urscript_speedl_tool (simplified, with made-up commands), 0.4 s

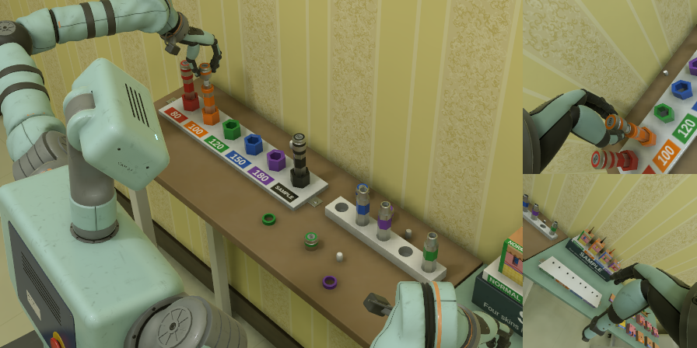R 207 908 633, 0 100 0, 82 0 57, 81, tips 13 -10 103, 18 89 104, 3 90 105. L -174 1085 1527, 0 100 -1, -84 0 -54, 20, tips 13 -21 104, 20 -55 105, 6 -54 105. Base. Camera 1237, -3 67 74, 100 5 0

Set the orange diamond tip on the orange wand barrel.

right: speedl(in_tool([0.000, 0.000, 0.000, 0.00, 0.00, 0.00]), a=5)
right: rq_move(0)
right: set_thumb([0.000, 0.000, 0.000])
right: set_index([0.000, 0.000, 0.000])
right: set_middle([0.000, 0.000, 0.000])
left: speedl(in_tool([0.000, -0.003, 0.033, 0.00, 0.00, 0.00]), a=5)
left: rq_move(238)
left: set_thumb([0.000, 0.000, 0.000])
left: set_index([0.000, 0.000, 0.000])
left: set_middle([0.000, 0.000, 0.000])
set_base([0.000, 0.000, 0.000])
